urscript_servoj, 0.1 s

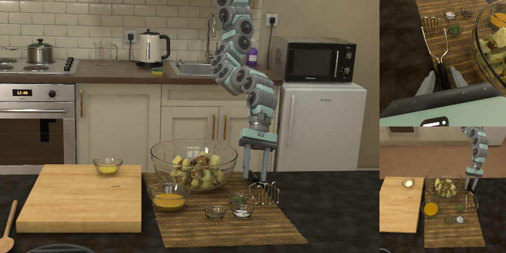R joints -27 7 22 19 21 -25 19, 767 -39 24, 54 -18 -82, -6 -98 17, 45. Torso joints 436. Base. Camera 2290 -479 620, -95 14 -27, 14 99 4
servoj([-0.4754, 0.1270, 0.3844, 0.3389, 0.3653, -0.4357, 0.3372])
rq_move(151)
set_torso([0.436])
set_base([0.000, 0.000, 0.0000])

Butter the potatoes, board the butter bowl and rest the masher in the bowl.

servoj([-0.4745, 0.1271, 0.3847, 0.3391, 0.3658, -0.4361, 0.3370])
rq_move(241)
set_base([0.000, 0.000, -0.0002])
